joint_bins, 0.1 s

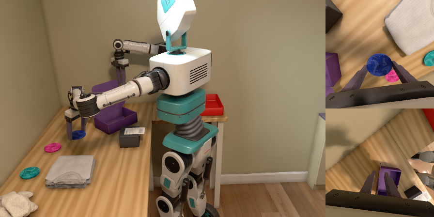R joints 90 8 -75 56 82 -103 -37, 573 -64 239, 0 0 -100, -99 10 0, 34. L joints 68 76 -78 106 74 -74 41, 461 411 104, 21 3 -98, -15 99 0, 92. Torso joints 402. Base. Camera -810 1212 873, 58 -71 -41, -79 -62 -4

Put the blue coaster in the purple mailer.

129 128 128 127 128 127 127 69 146 123 113 132 130 124 138 159 126 128 128 128
